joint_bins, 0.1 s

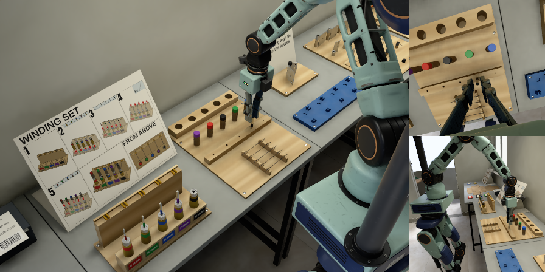R joints 20 48 17 102 -23 34 1, 528 -59 82, 1 0 -100, 17 -99 0, 20. Torso joints 427. Base. Camera -303 677 1049, 60 -39 -70, -54 -84 1

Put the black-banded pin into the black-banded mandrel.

128 128 128 128 128 128 128 37 128 128 128 128
